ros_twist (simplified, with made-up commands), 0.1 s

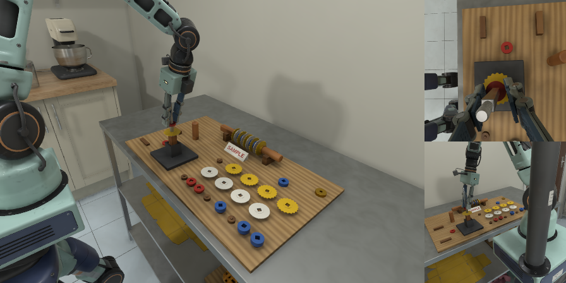R 444 119 167, -6 31 -95, 97 23 1, 30. Base. Camera 92 -548 510, 54 68 -50, 79 -62 1

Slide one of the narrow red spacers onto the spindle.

twist: {linear: {x: 0.000, y: 0.000, z: -0.063}, angular: {x: 0.00, y: 0.00, z: 0.00}}
gripper: {position: 0.020}
cmd_vel: {linear: {x: 0.000, y: 0.000}, angular: {z: 0.00}}
